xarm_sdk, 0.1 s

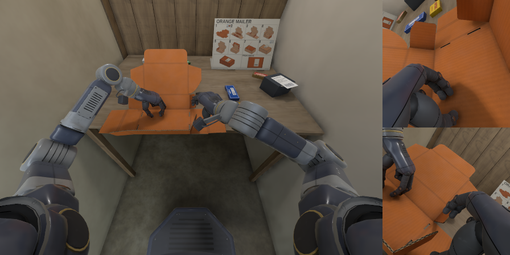R 480 -29 96, 38 24 -89, 84 32 44, 67, tips 15 5 124, 23 88 125, 7 88 125, -10 40 66, -21 39 59. L 551 169 17, 0 0 -100, -35 94 0, 25, tips 16 -27 124, 24 -67 125, 6 -67 125, -9 -41 65, -21 -40 59. Base. Head 0 50. Camera 108 0 443, 64 0 -76, 0 -100 0
right.set_servo_cartesian([479.6, -29.4, 96.2, 153.8, -4.5, 113.2])
right.set_gripper_position(597)
right.move_thumb(15.1, 5.3, 124.1)
right.move_index(23.3, 87.9, 125.3)
right.move_middle(6.7, 87.6, 124.9)
right.move_ring(-9.9, 40.0, 65.8)
right.move_little(-21.5, 39.1, 59.5)
left.set_servo_cartesian([550.9, 169.0, 17.1, -179.8, 0.1, -159.8])
left.set_gripper_position(225)
left.move_thumb(15.6, -26.6, 123.7)
left.move_index(23.6, -66.5, 125.0)
left.move_middle(6.1, -67.5, 125.1)
left.move_ring(-9.5, -40.7, 65.2)
left.move_little(-21.1, -39.7, 58.7)
base.move(0.0, 0.0, 0.0)
head.move(0.1, 49.8)

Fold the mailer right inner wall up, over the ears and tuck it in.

right.set_servo_cartesian([471.9, -51.9, 92.3, 152.7, -4.0, 107.8])
right.set_gripper_position(594)
right.move_thumb(15.2, 5.3, 124.1)
right.move_index(23.3, 88.0, 125.3)
right.move_middle(6.7, 87.7, 124.9)
right.move_ring(-10.8, 40.1, 66.1)
right.move_little(-20.6, 39.0, 59.8)
left.set_servo_cartesian([550.4, 169.7, 6.5, -180.0, -0.1, -159.8])
left.set_gripper_position(247)
left.move_thumb(14.9, -25.3, 124.3)
left.move_index(23.6, -68.1, 125.2)
left.move_middle(6.1, -68.4, 125.5)
left.move_ring(-9.5, -40.7, 65.3)
left.move_little(-20.7, -39.7, 58.2)
